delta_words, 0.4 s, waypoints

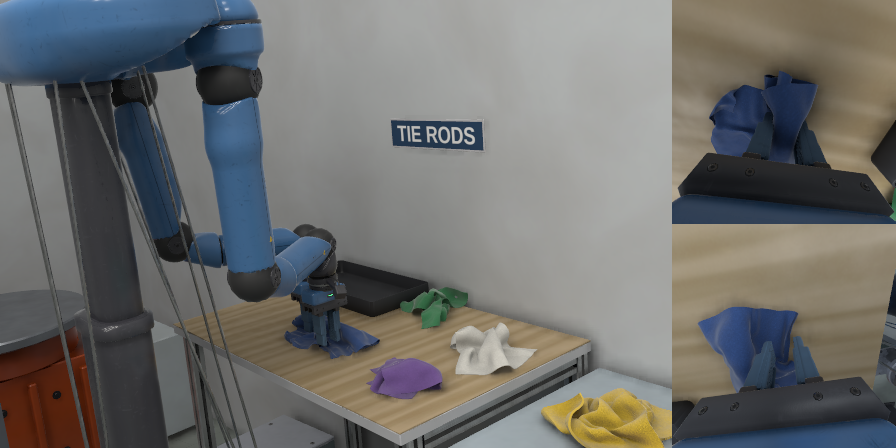R -79 646 1716, 0 100 0, -79 0 -61, 27. L -115 667 1871, 0 100 0, 79 0 61, 31. Base. Camera 1544, -2 22 98, 100 9 0

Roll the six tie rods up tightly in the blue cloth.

R down 15 near 5 tipaway 0 L down 1 tipaway 0 close 5
